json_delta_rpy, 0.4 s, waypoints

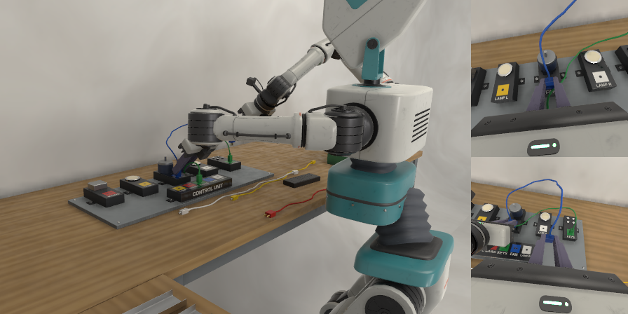R 551 -49 177, 70 -8 -71, -11 -99 0, 21. L 670 105 67, 69 -7 -72, -11 -99 0, 21. Base. Camera -283 1124 474, 56 -79 -25, -81 -58 3

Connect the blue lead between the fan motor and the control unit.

{"right": {"position": {"x": -0.3, "y": 0.0, "z": 1.3}, "rotation": {"roll": 0.0, "pitch": -0.1, "yaw": 0.0}, "grip": 0.00}, "left": {"position": {"x": -0.2, "y": 0.0, "z": 2.9}, "rotation": {"roll": 0.0, "pitch": -0.1, "yaw": 0.0}, "grip": 0.00}, "base": {"forward": 0.0, "left": 0.1, "turn_left": 0.0}}
